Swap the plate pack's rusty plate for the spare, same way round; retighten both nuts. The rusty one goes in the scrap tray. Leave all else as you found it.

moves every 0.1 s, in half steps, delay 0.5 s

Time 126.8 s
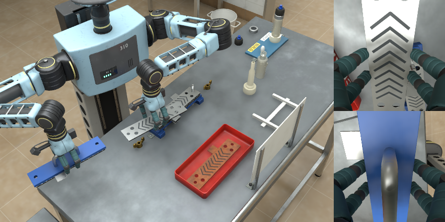C546 R404756440500600500440500580051t518467630i519534631m481534631r481467631e333717463 L474758487500600500441500581052t518534631i519466631m481466631r481534631e532703538

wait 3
B498503505
B492510519
B483520537
B476528551
B473532558
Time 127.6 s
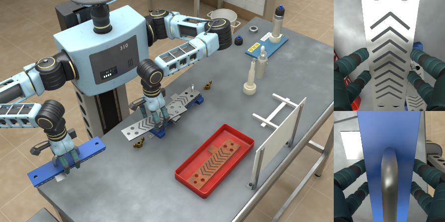C546 R404756440500600500440500580051t518467630i519534631m481534631r481467631e333717463 L474758487500600500441500581052t518534631i519466631m481466631r481534631e532703538

B474531556
B479525545
B487515527
hold
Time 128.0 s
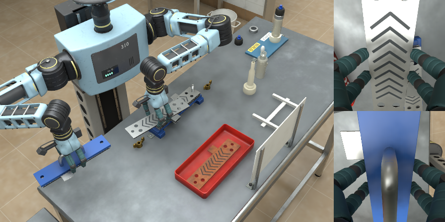C546 R411757443500600501436500577051t518467630i519534631m481534631r481467631e340717463 L478759494500600500437500578052t518534631i519466631m481466631r481534631e534703549

hold
hold
hold
hold
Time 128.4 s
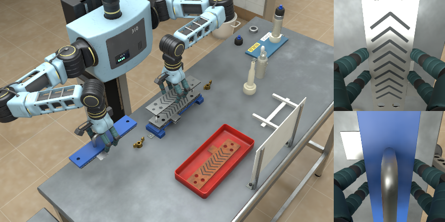C546 R435755463500600500424500565051t518467630i519534631m481534631r481467631e361717469 L493758524500600499425500566052t518534631i519466631m481466631r481534631e537703586

hold
hold
hold
hold
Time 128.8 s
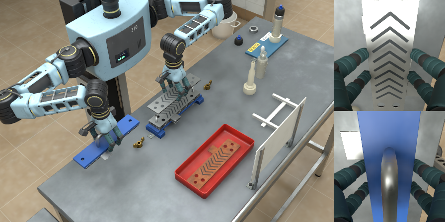C546 R435757461500600501424500565051t518467630i519534631m481534631r481467631e360717468 L492759522500600500425500566052t518534631i519466631m481466631r481534631e537703586

hold
hold
L500512506
L498526504
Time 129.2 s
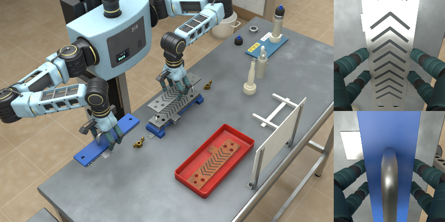C546 R435756462500600500424500565051t518467630i519534631m481534631r481467631e361717469 L492758524500600500425500566052t518534631i519466631m481466631r481534631e537703586

L497538503
L500538503
L500526503
L500514506
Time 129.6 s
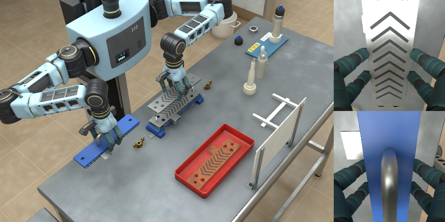C546 R435756462500600500424500565051t518467630i519534631m481534631r481467631e360717468 L492758523500600500425500566052t518534631i519466631m481466631r481534631e537703586

hold
hold
hold
hold
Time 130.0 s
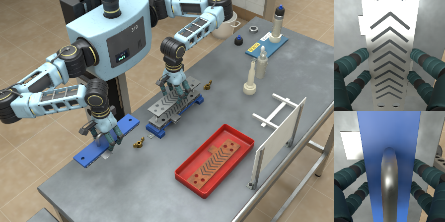C546 R435756462500600500424500565051t518467630i519534631m481534631r481467631e360717468 L492763523500600500425500566052t518534631i519466631m481466631r481534631e538706586

L500496503
L497498503t500484497
L497502503500498500500
L497506503
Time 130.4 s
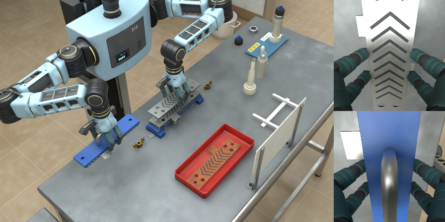C546 R435756462500600500424500565051t518467630i519534631m481534631r481467631e360717469 L492766523500600500425500566052t518534631i519466631m481466631r481534631e538707585

L500510503
L501512504
L500512506
L500512506
L498512504
L498512504
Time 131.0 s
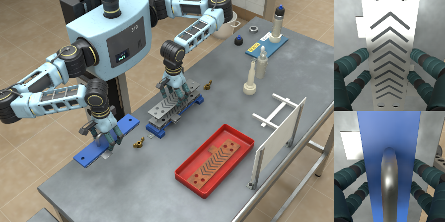C546 R435756462500600500424500565051t518467630i519534631m481534631r481467631e360717468 L492766523500600500424500565052t518534631i519466631m481466631r481534631e538707585

L498512504
L498514504
L501514504
L501514504
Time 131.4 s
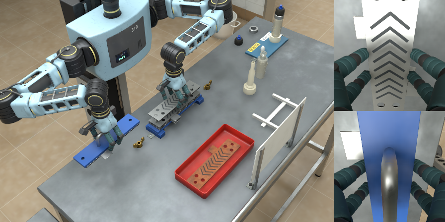C546 R435756462500600500424500565051t518467630i519534631m481534631r481467631e360717468 L492769523500600500424500565052t518534631i519466631m481466631r481534631e538708585

L501512504
L498512504
L498512504
L498512504
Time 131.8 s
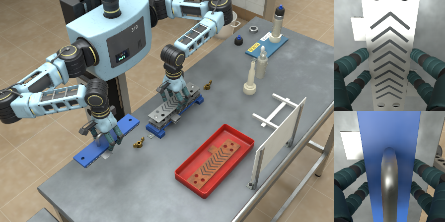C546 R435756462500600500424500565051t518467630i519534631m481534631r481467631e360717468 L492771523500600500424500565052t518534631i519466631m481466631r481534631e538709585

L498512504
L500512506
hold
hold
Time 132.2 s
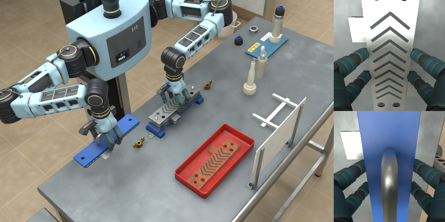C546 R435756462500600500424500565051t518467630i519534631m481534631r481467631e360717468 L492774523500600500424500565052t518534631i519466631m481466631r481534631e538710584

hold
L500502503t500488498i500522495m500522495r500479495
Lt500496500i500507499m500507499r500493499
Lt500501500i500499500m500499500r500501500
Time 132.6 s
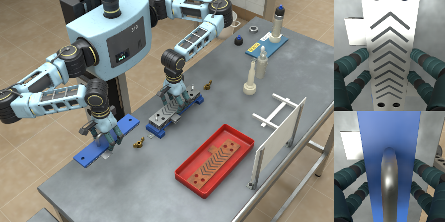C546 R435756462500600500424500565051t518467630i519534631m481534631r481467631e360717468 L492776523500600500424500565052t518534631i519466631m481466631r481534631e538711584

Lt500503500i500497500m500497500r500503500
Lt500505500i500495500m500495500r500505500
hold
Lt500502500
hold
R501490507t500524495i499459483m499459483r499540483 L500494506
R512490519 L500478506
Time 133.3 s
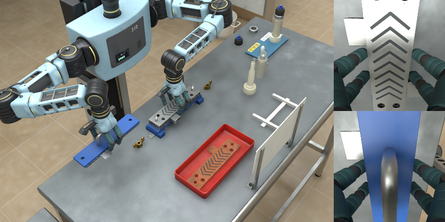C546 R435756462500600500424500565051t518467630i519534631m481534631r481467631e361717468 L492776523500600500424500565058t518538631i519463631m481463631r481537631e538712584

R527490533 L500454506t500494500i500506500m500506500r500494500
R545490553 L503426506t500488500i500512500m500512500r500488500
R560490570i499460484m499460484r499539484 L508408512t500488500i500512500m500512500r500488500
R575490586 L531420537t500489500i500512500m500512500r500488500
R584490594 L553444565t500497500i500505500m500505500r500495500
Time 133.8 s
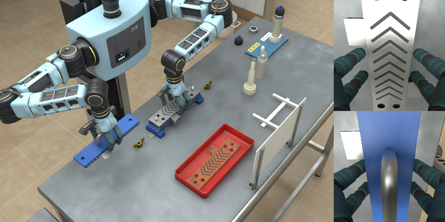C546 R435756463500600500424500565051t518466631i519534631m481534631r481467631e361717468 L492775523500600500424500565063t518540631i519460631m481460631r481540631e538711584

R590490600 L572470589t500492498i500513497m500513497r500487497e533494605
R592488602i499460484m499460484r499539484 L583486601t500498499i500504499m500504499r500496499e532500625
R591488604t501523494i499461484m499460484r499539484e639486477 L587496605t500491498i500513497m500512497r500488497
R590490602i499461484m499461484r499538484 L587500605t500499500i500502500m500502500r500498500
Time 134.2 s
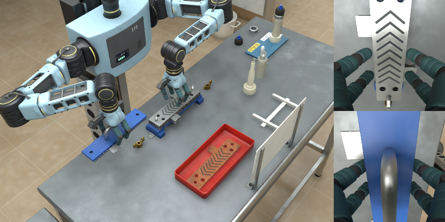C546 R444756472500600500424500565051t518467631i519534631m481534631r481467631e370717463 L493763525500600500424500565039t518527631i519472631m481472631r481528631e538706587

R590490602t500523495i499461485m499461485r499538485 L587500605t500494499i500510498m500510498r500490498
R590490602501502499500i499461485m499461485r499539485 L587500605t500504502i500493502m500494502r500506502
R590490602i499460484m499460484r499539484 L587500605m500493502
R590490602 L587502605
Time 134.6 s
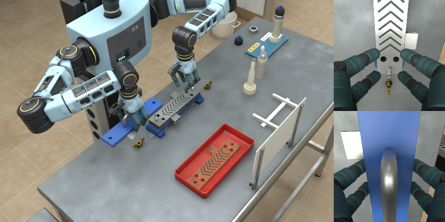C546 R457756485500600500424500565051t518467631i519534631m481534631r481467631e385717458 L504759537500600499424500565026t518522630i519480630m481480630r481520630e543705601

R591490601 L585500604503502500500
R588494598 L583500601
R574514582 L571500587
R553536562 L556500571501500499500
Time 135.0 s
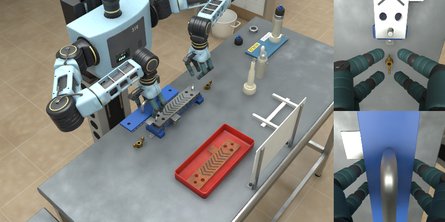C546 R472756501499600500424500565051t519466631i519534631m481534631r481467631e409715457 L518759553500600499424500565020t518520630i519483630m481483629r481517629e544709623

R529546536 L535500544
R513546515500500497500
R503530503
hold
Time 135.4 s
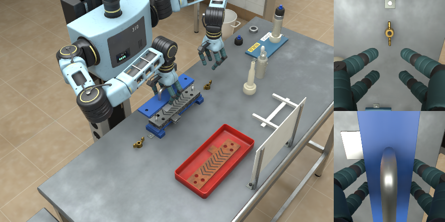C546 R488756519499600500425499566051t518466631i519534631m481534631r481467631e435713466 L534760571499600499425500566029t518523631i519477631m481478631r481522631e537714647

hold
hold
hold
hold
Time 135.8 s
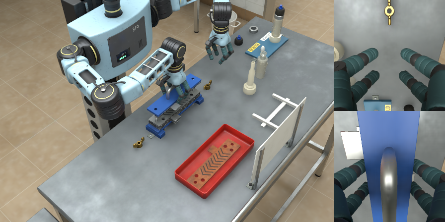C546 R492765524499600500425500566051t518466631i519534631m481534631r481467631e440717469 L538760576499600500425500566029t518523631i519477631m481477631r481522631e534715652

hold
hold
L494498497
L493498495
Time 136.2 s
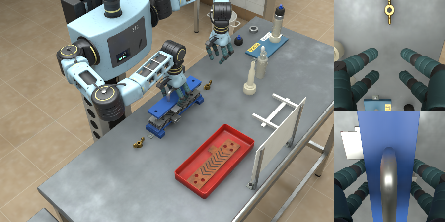C546 R492766524500600500425500566051t518466631i519534631m481534631r481467631e440717469 L538760576500600500425500566029t518523631i519477631m481477631r481522631e534715652

hold
hold
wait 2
R496490498
R494490497
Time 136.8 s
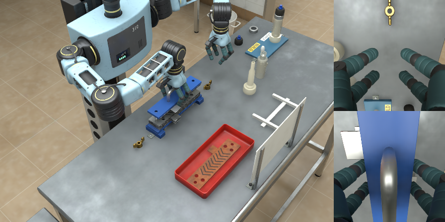C546 R492766524500600500425500566051t518466631i519534631m481534631r481467631e439717469 L538760576500600500425500566029t518523631i519477631m481477631r481522631e534715651

R493490495
R494490497500502500500
R496494498
R496498501
R496502501
R496504501
R497504500
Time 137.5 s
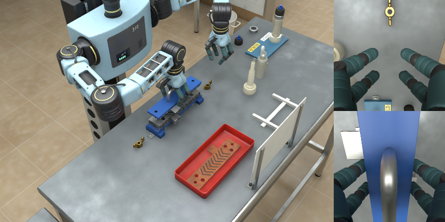C546 R492766523500600500425500566051t518466631i519534631m481534631r481467631e439717468 L538760576500600500425500566029t518523631i519477631m481477631r481522631e534715651

R497504500
R496504501
R496504501
R496504501
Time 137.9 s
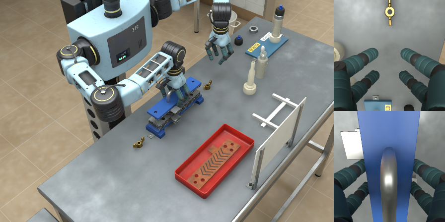C546 R492767523500600500425500566051t518466631i519534631m481534631r481467631e439718468 L538760576500600500425500566029t518523631i519477631m481477631r481522631e534715651

R497504500
R497504500
R497504500
R496504501
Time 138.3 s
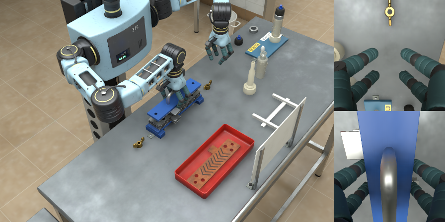C546 R492769523500600500425500566051t518466631i519534631m481534631r481467631e439719468 L538760576500600500425500566029t518523631i519477631m481477631r481522631e534715651

R496504501
R496504501
R496504501
R497502500t500524494i499461484m499461484r499539484
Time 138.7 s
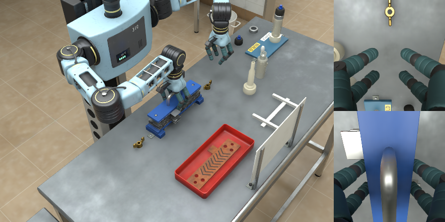C546 R492771523500600500425500566051t518466631i519534631m481534631r481467631e439720468 L538760576500600500425500566029t518523631i519477631m481477631r481522631e534715651

R497500500
hold
hold
Ri499461484m499461484r499539484
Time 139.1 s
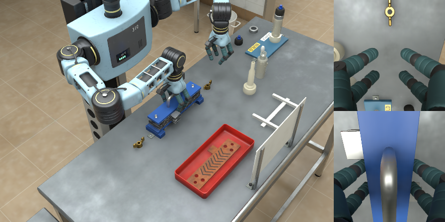C546 R492773523500600500425500566051t518466631i519534631m481534631r481467631e439721468 L538760576500600500425500566029t518523631i519477631m481477631r481522631e534715651

R497500500t500519496i499467489m499467489r499532489
Rt500507499i500487498m500487498r500513498
Rt500499500i500501500m500501500r500499500
Rt500497500i500503500m500503500r500497500
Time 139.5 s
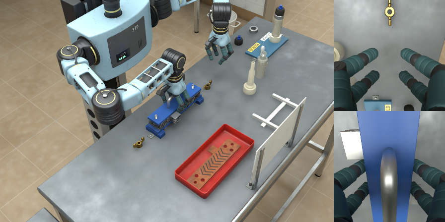C546 R492774523500600500425500566051t518466631i519534631m481534631r481467631e439721468 L538760576500600500425500566029t518523631i519477631m481477631r481522631e534715651

Rt500496500i500505500m500505500r500496500
Rt500495500i500505500m500505500r500495500
hold
Rt500498500i500502500m500502500r500498500
R496498498
R496482498 L494498497
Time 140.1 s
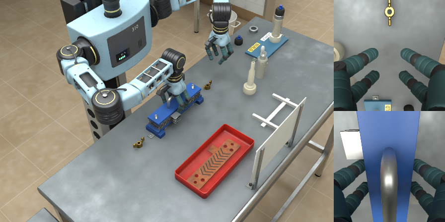C546 R492774523500600500425500566058t518463631i519537631m481537631r481463631e439721468 L538760576500600500425500566029t518523631i519477631m481477631r481522631e535715651

R497462500i500499500m500499500r500501500 L490498492t500499500i500501500m500501500
R497432500t500505500i500493500m500493500r500507500 L485500486
R497410500t500511499i500484499m500484499r500516499 L481502482i500501500m500500501e509490483
R489404491t500520497i500470494m500470494r500530494 L478502479t500496499i500505499m500505499r500495499
R478412479t500503500i500496500m500496500r500504500 L474502475t500498500i500502500m500502500r500498500
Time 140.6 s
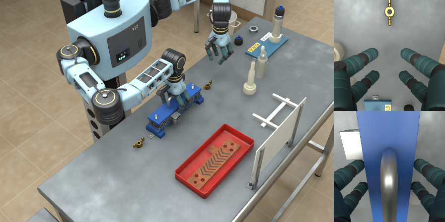C546 R492774523500600500425500566065t518459631i519540631m481540631r481460631e439721468 L538760576500600500425500566029t518523631i519477631m481477631r481522631e535715651

R458440457t500497501i500507501m500506501r500493501 L472504472t500496499i500505499m500506499r500495499
R438468435t500496501i500510502m500510502r500490502 L468506467t500499501i500501501m500501501r500499501
R424492418i500504501m500504501r500496501 L465508464t500497499i500504499m500504499r500496499
R415506409t500504500i500497500m500498500r500502500 L464512463t500500501i500500501m500500501r500499501
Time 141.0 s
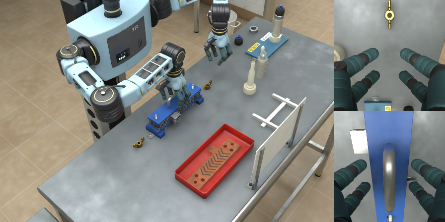C546 R492764523500600500425500566048t518467631i519531631m481531630r481470631e439716468 L536760574500600500425500566027t518522631i519478631m481478631r481522631e536714649

R413510406t500506500i500491499m500491499r500509499 L468520467
R411512405t500503500i500497500m500497500r500503500 L472530472t500501500m500499500r500501500
R413512403t500502500 L480540481t500499500r500500501
R413514403t500508499i500489498m500490498r500510498 L486544488t500499500r500499500
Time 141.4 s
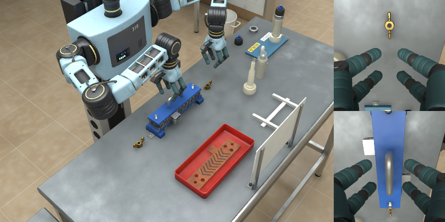C546 R486754516500600500425500566044t518469631i519529631m481529631r481471631e429713463 L532761569500600500425500566020t518518631i519482631m481482631r481519631e538713644

R418526412t500503501i500497501m500498501r500502501 L493544495r500499500
R429542424t500504501i500496501m500497501r500503501 L496540498i500501500m500501500
R449568446t500501500i500499500m500499500r500501500 L499534501
R468588467t500510497i500487496m500487496r500513496 L499530501
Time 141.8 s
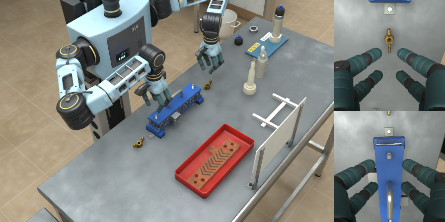C546 R474755502501600500425500566034t518474631i519524630m481524630r481476630e413715457 L528764564500600500425500566020t518518631i519482631m481482631r481518631e540713639

R484590485t500504500i500497500m500497500r500503500 L500526503
R492578494t500506499i500492498m500492498r500508498e487516504 L500520503
R496550501t500498501i500504502m500503502r500497502 L499512501
L499506501
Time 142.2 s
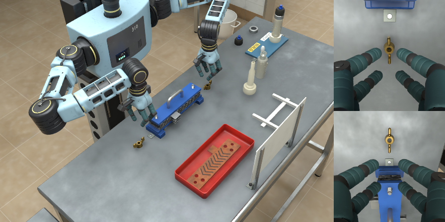C546 R460760487501600501425500566025t518479631i519520631m481521631r481479631e389719457 L526772562500600500425500566019t518517631i519482631m481483631r481517631e541716637

R497508503
hold
hold
hold
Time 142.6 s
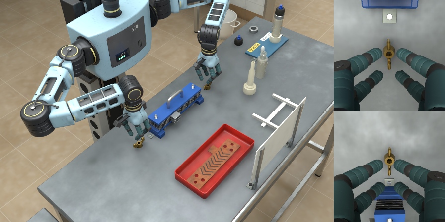C546 R457773483500600500425499566013t518485630i519514630m481514629r481486630e385722458 L526776562500600500425500566018t518517631i519483631m481483631r481517631e541717637

hold
hold
R499498499 L500500503
hold
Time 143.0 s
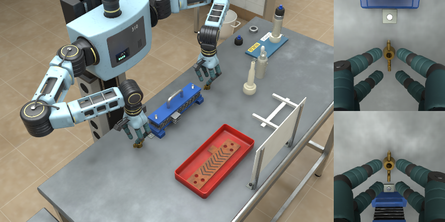C546 R457776483500600500425500566018t518483631i519517631m481517631r481483631e385723458 L526777562500600500425500566018t518517631i519483631m481483631r481517631e541717637

hold
R500500500
L500498503
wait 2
R498516504 L499514501500496500500
R500532506500504500500 L499530501500494500500
R500544506 L499542501500494500500e502506496
R498544504t500504500i500495500m500496500r500505500 L500542503t500495500i500506500m500504500r500495500
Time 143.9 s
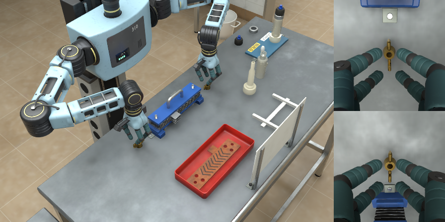C546 R457776483500600500425500566018t518483631i519517631m481517631r481483631e385723458 L526777563500600500425500566018t518517631i519483631m481483631r481517631e541717638

R497530503 L499528501499498499500
Rt500504500i500495500m500495500r500505500 L499516501t500494500i500506500m500504500r500495500
R499504501t500504500i500495500m500495500r500505500 Lt500494500i500506500m500504500r500495500
Rt500504500i500495500m500495500r500505500 Lt500494500i500506500m500504500r500495500
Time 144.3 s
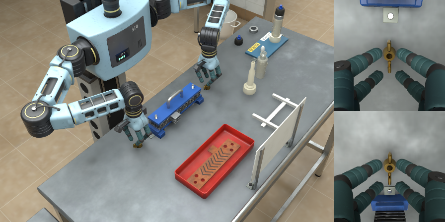C546 R457780483500600500426500567018t518483631i519517631m481517631r481483631e385724458 L526780563499600500423499564018t518517631i519483631m481483631r481517631e541718637

Rt500504500i500495500m500495500r500505500 Lt500494500i500506500m500504500r500495500
Rt500504500i500495500m500500501r500501500 Lt500500499i500501499m500504500r500495500
Rt500504498i500492496m500492496r500508496 Lt500495498i500507497m500504499r500496498
Rt500509495i500484491m500484491r500516491 Lt500490495i500516492m500512494r500488494
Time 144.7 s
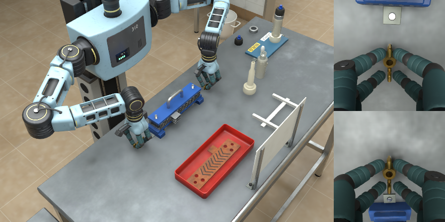C546 R457784484500600500426500568008t518488631i519512631m481512631r481489631e385725458 L527784563500600500422500563005t518511631i519489631m481488631r481512631e542719637

Rt500514492i500478486m500477487r500522487 Lt500484493i500523488m500520490r500480489
Rt500513493i500479488m500479488r500521488 Lt500484492i500525486m500521488r500479488
Ri500480489r500520489 Lm500520489
R499496501t500512494 L499496501500498500500
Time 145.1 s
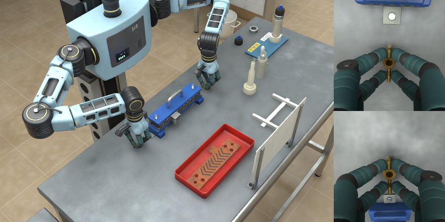C546 R457784484500600500426500568003t518490631i519509632m481510632r481491631e385725458 L527784563500600500422500563003t518509632i519490632m481490631r481509632e542719637

R499482501499494499500m500480489 L499480501500492500500i500524487
R499464501499486499500 L499462501500484500500
R499436501500476500500 L499434501500470500500
R500414503500466500500 L499410501500460500500
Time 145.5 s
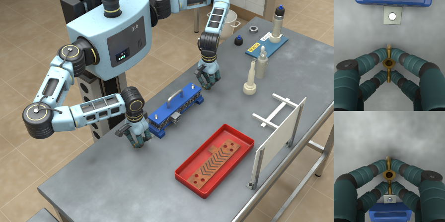C546 R457784484500600500426500568000t518491630i519507630m481509630r481492630e385725458 L527784563500600500422500563000t518507631i519491632m481491630r481507631e542719637

R501394504499458501500 L497392500500448500500
R507386510499450501500 L492384494500442500500
R523396528500444500500 L474398475500434500500
R541416552501438501500 L456418454501430501500e513452434
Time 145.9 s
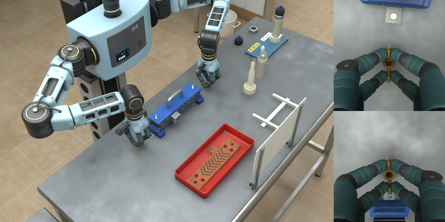C546 R457780484500600500422500563000t518491630i519507630m481509630r481492630e385724458 L527779563500600500418500557000t518507631i519491632m481491630r481507631e541717638

R561446574501438501500 L437448430501428501500
R572472583501440501500e623484499 L428472420500432500500
R570496580500450500500e613492506 L428496423500440500500
R556512568500460500500e589496509 L435510434500452500500
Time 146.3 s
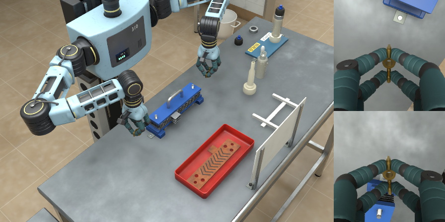C546 R458765484500600499411501545000t518491630i519507630m481509630r481492630e387720457 L526764562500600499406500534000t518507631i519491632m481491630r481507631e541714638

R534526547501474499500 L456524457499468501500
R518532526 L474532477
R505526512 L490528492
hold
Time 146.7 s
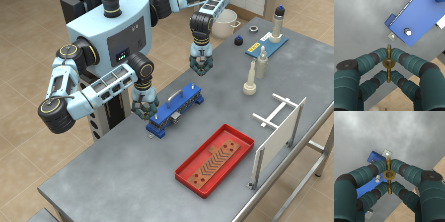C546 R469756497499600499400499509000t518491630i519507630m481509630r481492630e407716456 L516756550500600500400500492000t518507631i519491632m481491630r481507631e544705620

L499506501
hold
hold
hold
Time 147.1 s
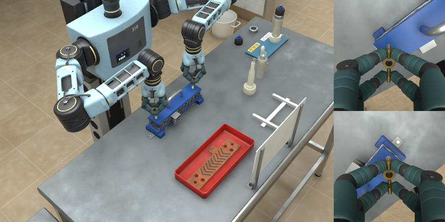C546 R474760502499600500400499498000t518491630i519507630m481509630r481492630e414717457 L510759544500600500402500478000t518507631i519491632m481491630r481507631e544705613

R499500499 L496498501
L496500501
R499504499 L496504501
R499508499 L496508501
R499512499 L499512501
R499514501 L499514501
